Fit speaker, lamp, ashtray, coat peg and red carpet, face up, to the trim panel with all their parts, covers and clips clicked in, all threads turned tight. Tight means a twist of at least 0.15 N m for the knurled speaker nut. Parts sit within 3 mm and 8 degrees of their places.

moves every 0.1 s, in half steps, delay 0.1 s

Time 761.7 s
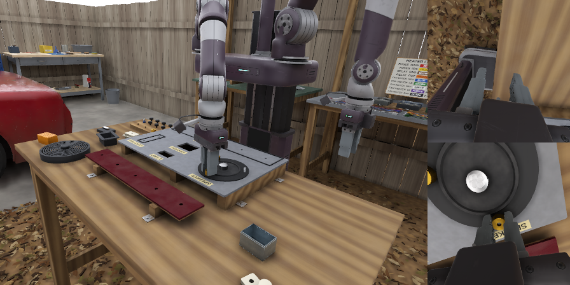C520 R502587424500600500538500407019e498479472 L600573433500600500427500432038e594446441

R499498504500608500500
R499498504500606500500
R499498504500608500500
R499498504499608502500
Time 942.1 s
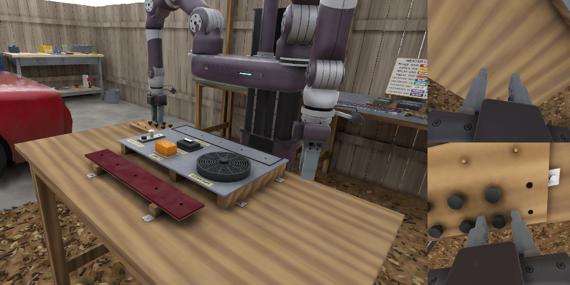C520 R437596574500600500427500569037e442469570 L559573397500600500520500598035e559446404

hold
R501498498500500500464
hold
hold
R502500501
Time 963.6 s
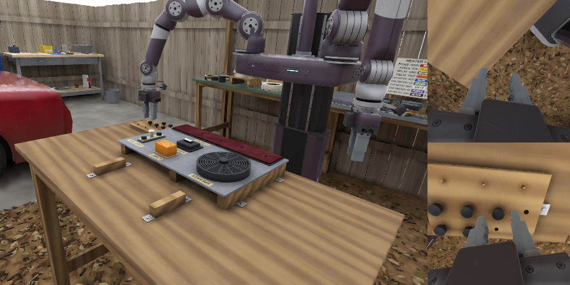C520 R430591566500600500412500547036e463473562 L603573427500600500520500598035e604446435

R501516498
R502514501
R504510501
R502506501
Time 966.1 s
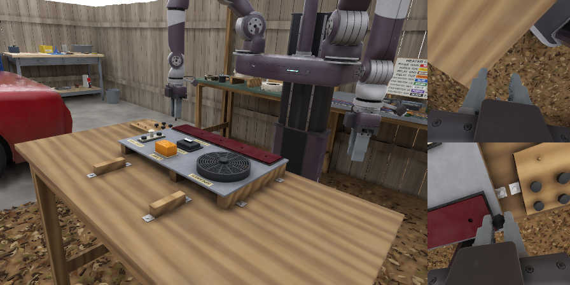C520 R468579534499600500441499580018e475452536 L603573427500600500520500598035e604446435

R548508461498516499500e519508458 Le500500500
R527510476498510499500
R510506491498504499500
hold
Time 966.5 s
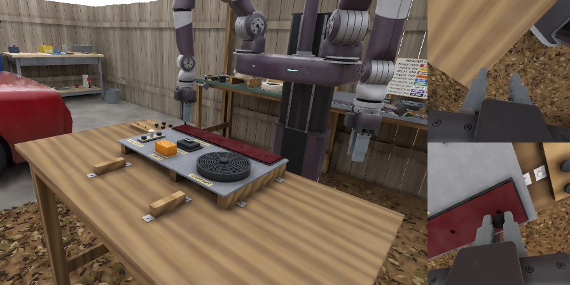C520 R475581528500600500448500585018e478453529 L603573427500600500520500598035e604446435

R501500503
hold
R501504503
R503512503
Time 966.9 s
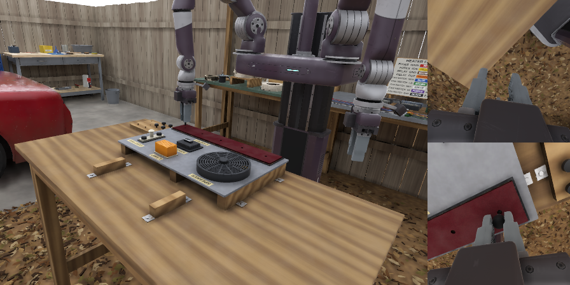C520 R475581528500600500447500585018e478454529 L603573427500600500520500598035e604446435

R503516503
R503516503
R501514503
R500516500
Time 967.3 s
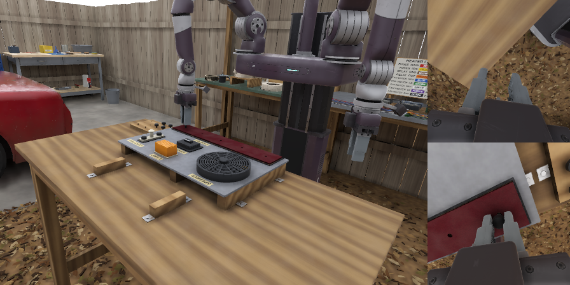C520 R475585528500600500447500585018e476457529 L603573427500600500520500598035e604446435

R502516501
R502516501
R501516503
R501516503
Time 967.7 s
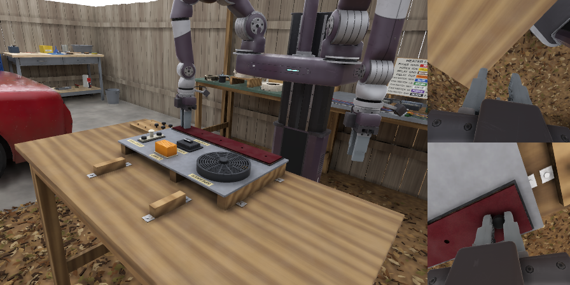C520 R475588528500600500447500585018e475461529 L603573427500600500520500598035e604446435

R502518501
hold
hold
hold
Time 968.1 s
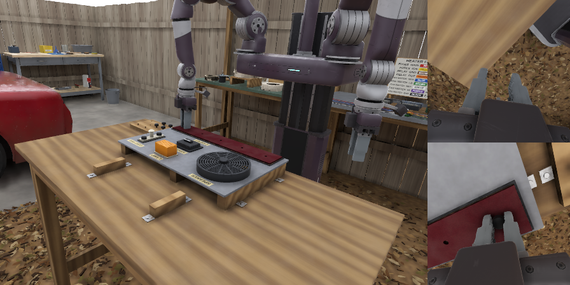C520 R475588528499600500448500585018e475461529 L604573428500600500520500598035e604446435

hold
hold
R502510501
R502506501
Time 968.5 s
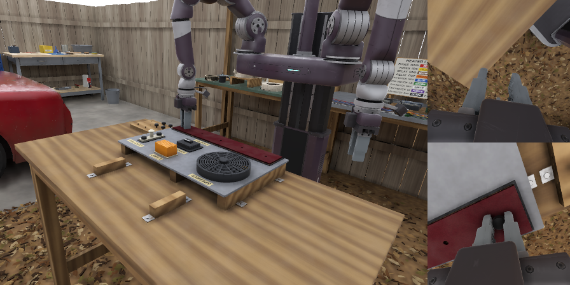C520 R475588528499600500448500585019e475461528 L604573427500600500520500598035e604446435

R502500501
R502496501
hold
hold
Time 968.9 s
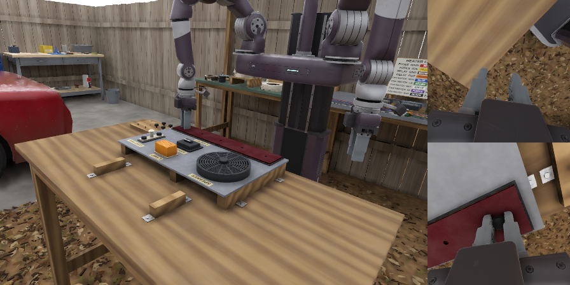C520 R475588528500600500447500585019e475461528 L603573427500600500520500598035e604446435

R502496501500500500514
hold
hold
hold
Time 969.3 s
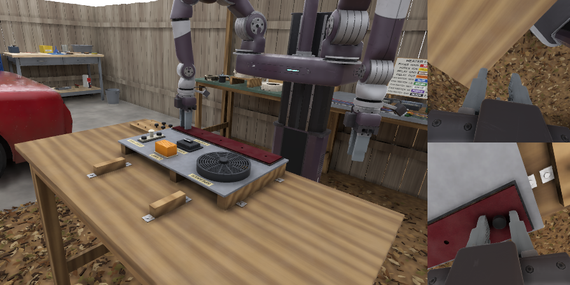C520 R475588528500600500447500585033e475461528 L603573427500600500520500598035e604446435

R501494503
R500478504
R494462510
R475464535
R453478563
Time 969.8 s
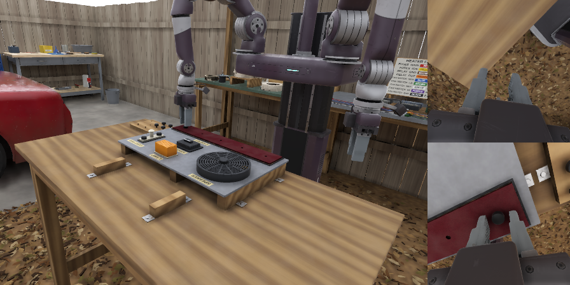C520 R474583529500600500447500585033e476455533 L603573427500600500520500598035e604446435

R440498580
R436514585e482520579 Le501500498
R434520586
R435520584
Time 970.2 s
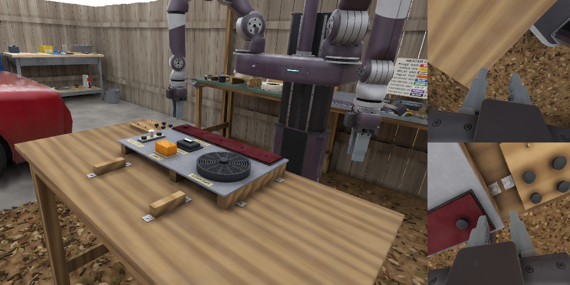C520 R462583546500600500447500585033e471457549 L603573428500600500520500598035e604446435

R435518582
R441520578
R459524559
R477526536
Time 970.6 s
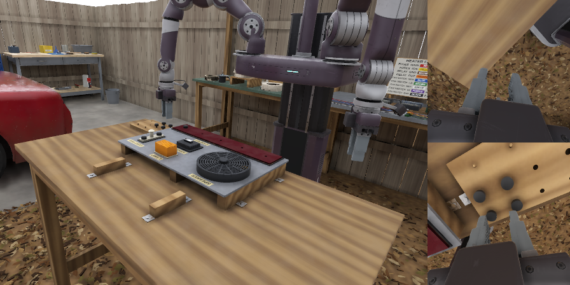C520 R448587562500600499448501585033e468464561 L603573427500600500520500598035e604446435

R490518515
hold
hold
hold
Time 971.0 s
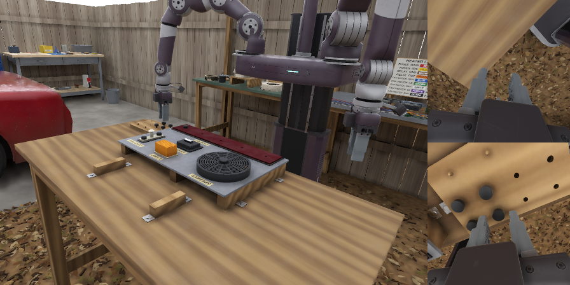C520 R446591565500600500447500585033e467467562 L603573427500600500520500598035e604446435

R502506501500500500504
R502516501
R502520501
R502516501
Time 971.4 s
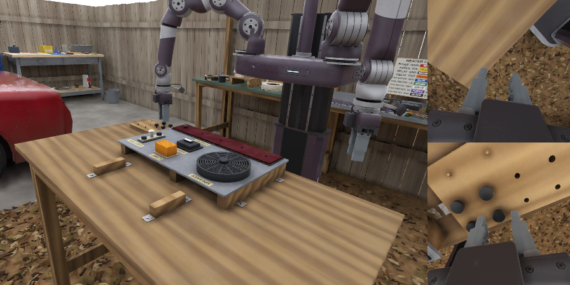C520 R446593565500600500447500585037e466469563 L603573427500600500520500598035e604446435

R502512501
R502508501
hold
hold
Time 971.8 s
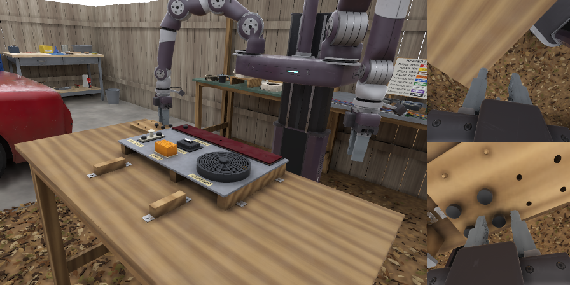C520 R446596565500600500447500585037e466471563 L603573427500600500520500598035e604446435

hold
R503498499500500500464
hold
hold
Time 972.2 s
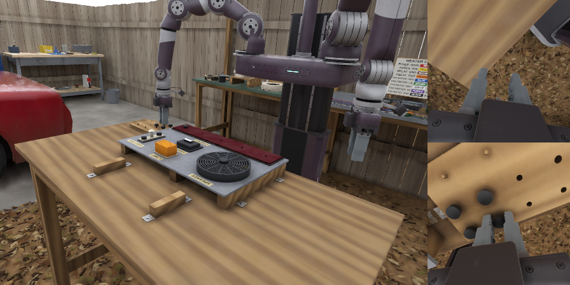C520 R446596565500600500448500585018e466471562 L603573427500600500520500598035e604446435

hold
R502488501
R502466501
R513446488
R532436468
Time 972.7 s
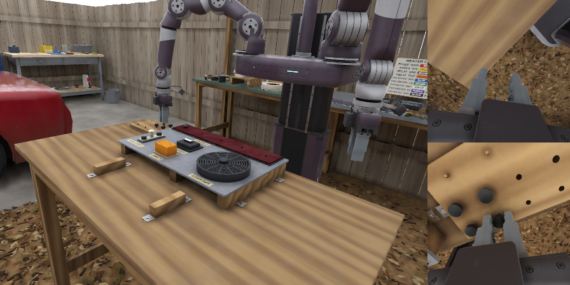C520 R446591564500600500448500585018e468465562 L603573427500600500520500598035e604446435

R549442446
R561456432
R566468425
R570476420
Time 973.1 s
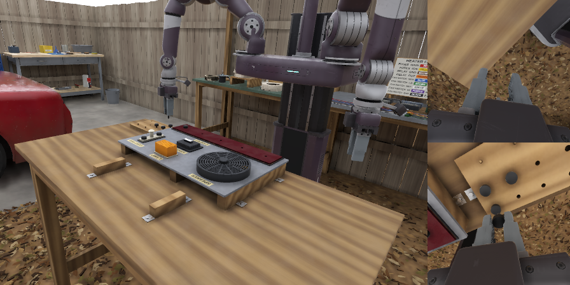C520 R457581553499600500448499585018e473454551 L603573427500600500520500598035e604446435

R570482420
R570484422
R569484424
R569482424
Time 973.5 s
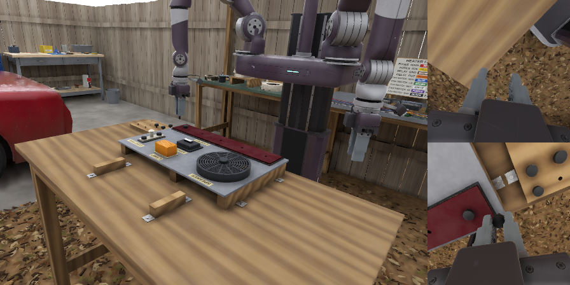C520 R471577536500600501448499585018e479449536 L603573427500600500520500598035e604446435

R568484421e554484424
R570486420e554488424
R564496424e551496426
R561510432
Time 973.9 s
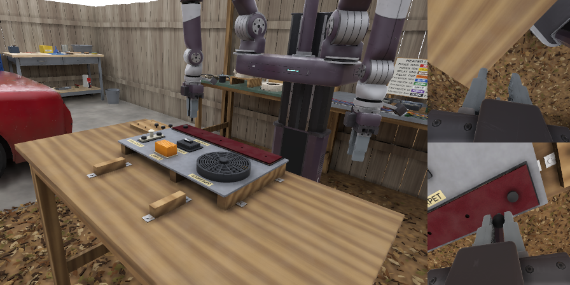C520 R486574520500600501448499585018e490447519 L603573427500600500520500598035e604446434

R545522451
R522534477
R507532494
R502516501
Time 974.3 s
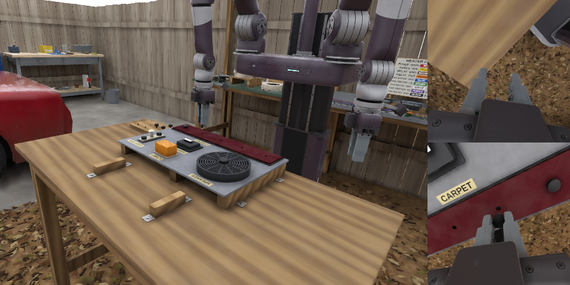C520 R494579511500600501448500585018e493453511 L603573427500600500520500598035e604446434

hold
hold
hold
R503506503
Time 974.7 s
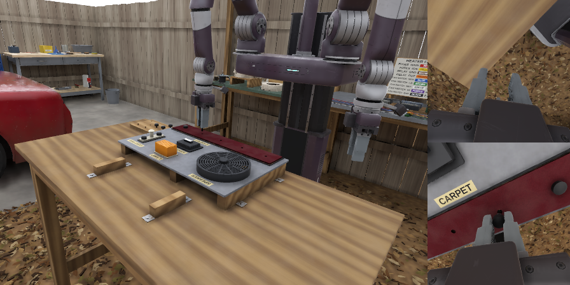C520 R494581511500600500447500585018e493453511 L603573427500600500520500598035e604446434

R502514505
R500518504
R499516502
R500516500
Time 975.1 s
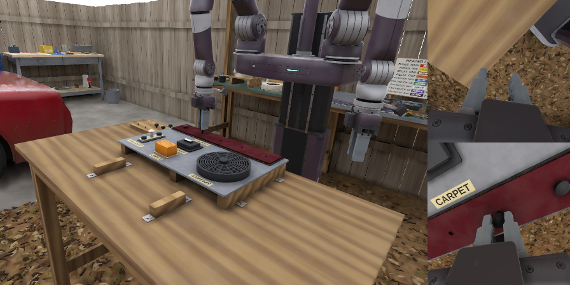C520 R494584511500600500447500585018e492457510 L603573427500600500520500598035e604446434

R501514503
R501516503
R501516503
R501516503
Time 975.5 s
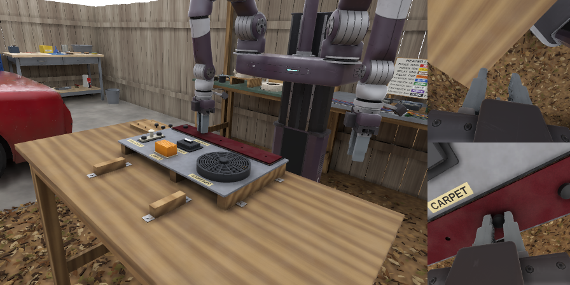C520 R494587511500600500448500585018e491460509 L603573427500600500520500598035e604446434

R501516503
R502516501
R502516501
hold
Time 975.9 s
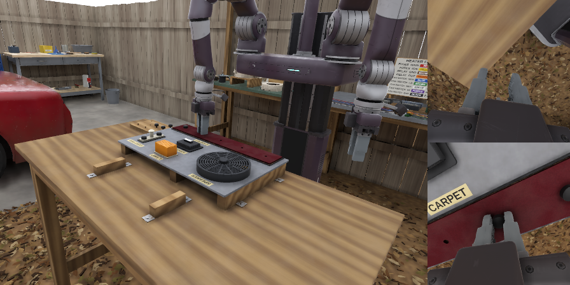C520 R494588511499600500447500585018e491461509 L604573427500600500520500598035e604446434

hold
hold
R502510501
R502504501
R502500501
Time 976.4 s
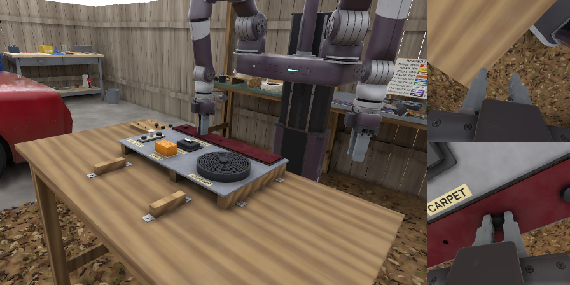C520 R494588511500600500447500585018e491461509 L603573427500600500520500598035e604446434

R502496501
R502494501
hold
hold
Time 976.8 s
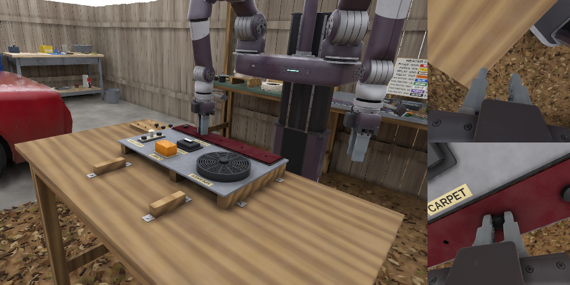C520 R494588511500600500447500585018e491461509 L603573427500600500520500598035e604446434

R502494501500500500518
hold
hold
hold
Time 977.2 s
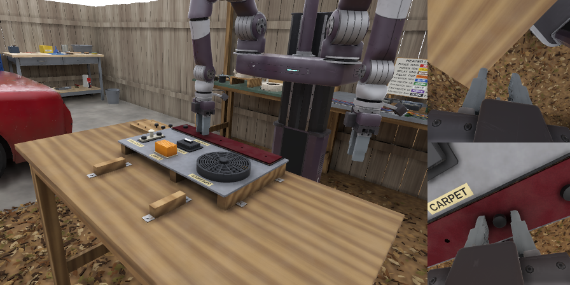C520 R494587511500600500447500585036e491460509 L603573427500600500520500598035e604446434

R498490506
R492468510
R475458525
R449464548
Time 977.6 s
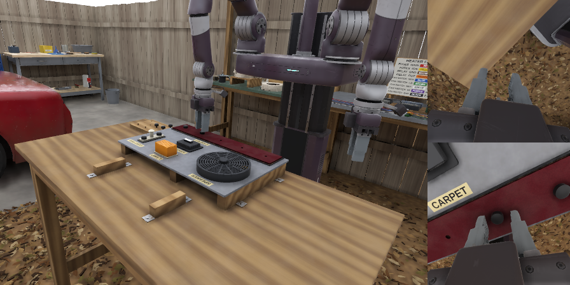C520 R491582513500600500447500585036e491455513 L603573427500600500520500598035e604446434

R427480566
R417492575
R414500576e441502578 Le499500502
R415502574
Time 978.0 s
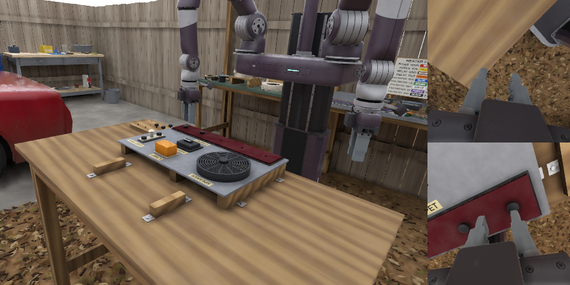C520 R477580525500600500447500585036e483452526 L603573427500600500520500598035e604446434

R415504574
R415504574
R412502575
R412506577
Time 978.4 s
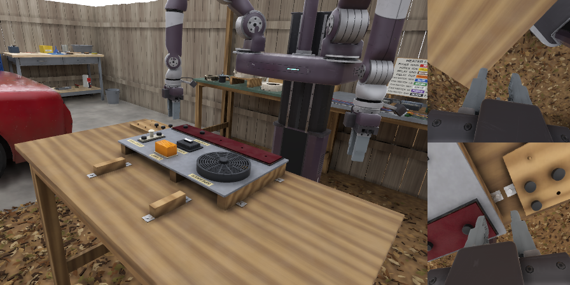C520 R457581542501600500447500585036e471455545 L603573427500600500520500598035e604446434

R416514576
R423526570
R442536554
R467542530
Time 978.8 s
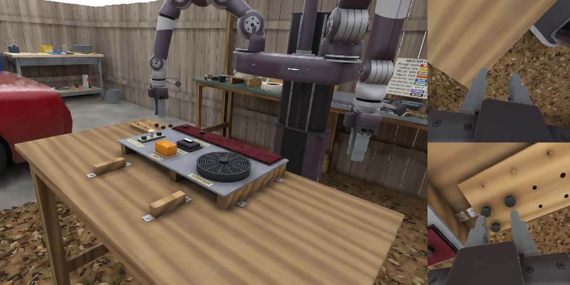C520 R441586556501600499447501585036e466463555 L603573428500600500520500598035e604446434

R487536510
R501518503
hold
hold
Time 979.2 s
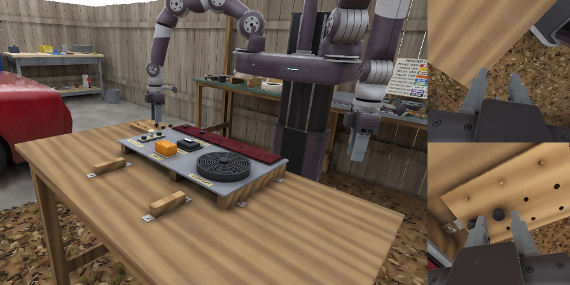C520 R439591557500600500447500585036e465468556 L603573427500600500520500598035e604446434

hold
R500506500
R500516500
R502518501
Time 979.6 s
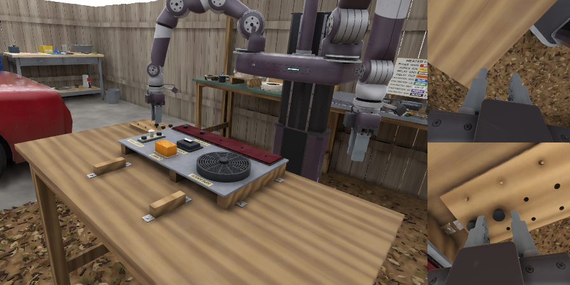C520 R439592557500600500447500585036e465470556 L603573427500600500520500598035e604446434

R503516499
R502512501
R502508501
hold
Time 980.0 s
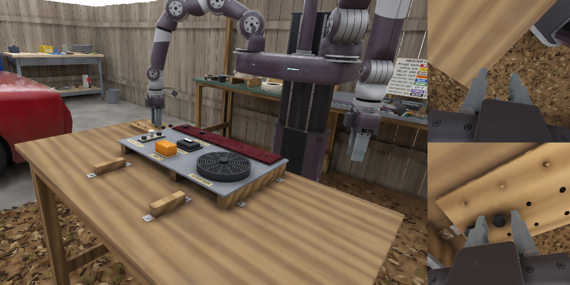C520 R439595557500600500447500585036e464473556 L603573427500600500520500598035e604446434

hold
hold
R502498501500500500464
hold
hold
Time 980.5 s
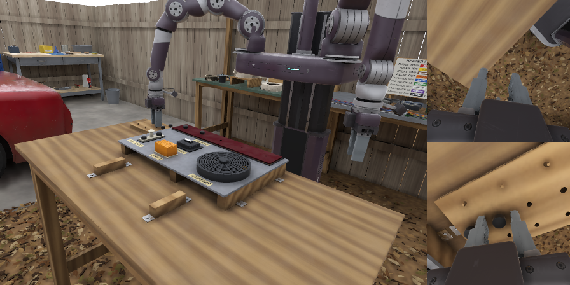C520 R439596557500600500447500585019e464473556 L603573427500600500520500598035e604446434

hold
R504486501
R504462500
R518442488500496500500
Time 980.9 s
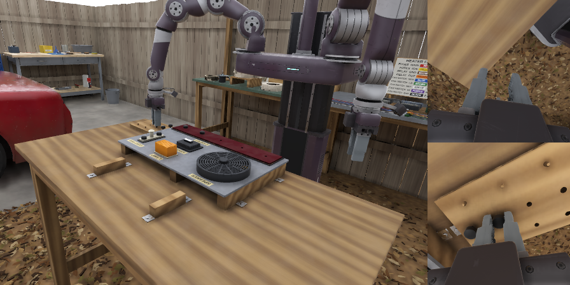C520 R439594557500600500447500585018e465470556 L603573427500600500520500598035e604446434

R539434466500492500500
R559442448500488500500
R575456435500484500500
R582470429498482499500
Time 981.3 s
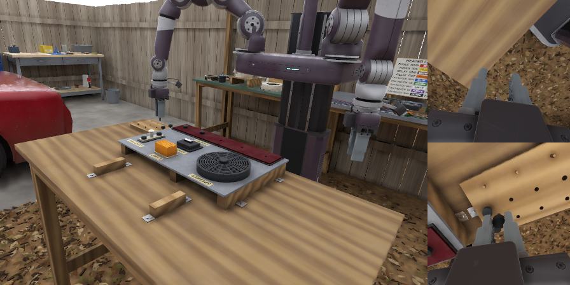C520 R448582549499600501442499581018e470456549 L603573427500600500520500598035e604446434

R584480428499482497500
R584482430499484497500
R584482428498484499500e544478433
R585484426500482500500
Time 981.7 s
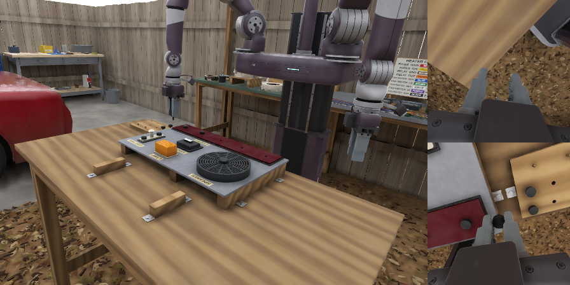C520 R465577534500600500432500574018e477450535 L603573427500600500520500598035e604446435

R584484428501482498500
R583480427501482498500
R581480427498482499500
R581482427498482499500
